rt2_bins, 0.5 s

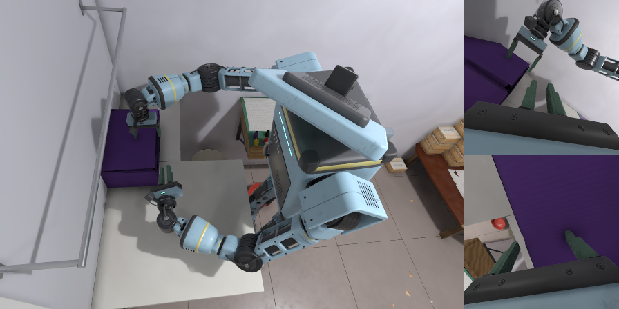R 566 -270 150, -9 0 -100, 100 -1 -9, 92. L 485 -67 189, 4 -100 7, -89 0 45, 20. Base. Camera 419 498 1139, -18 -54 -82, -98 12 13

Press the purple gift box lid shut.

0 128 129 125 128 129 128 42 128 128 128 128 128 128 209 128 128 128
